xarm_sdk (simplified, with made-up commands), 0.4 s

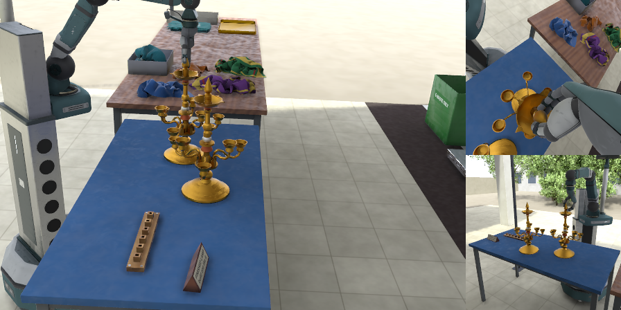R 381 -402 402, -41 -44 -80, 54 59 -60, 26, tips 16 29 123, 21 68 125, 5 73 125. Base. Camera -851 -1948 931, 63 65 -42, 73 -68 4
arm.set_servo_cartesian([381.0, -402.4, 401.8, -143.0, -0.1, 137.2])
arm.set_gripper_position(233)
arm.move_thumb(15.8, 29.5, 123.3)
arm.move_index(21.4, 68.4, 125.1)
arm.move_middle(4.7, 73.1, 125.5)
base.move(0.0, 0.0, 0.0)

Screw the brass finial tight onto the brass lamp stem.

arm.set_servo_cartesian([382.2, -403.6, 401.5, -143.0, 0.0, 88.1])
arm.set_gripper_position(98)
arm.move_thumb(15.8, 42.4, 119.7)
arm.move_index(20.6, 58.9, 123.0)
arm.move_middle(4.7, 65.0, 123.6)
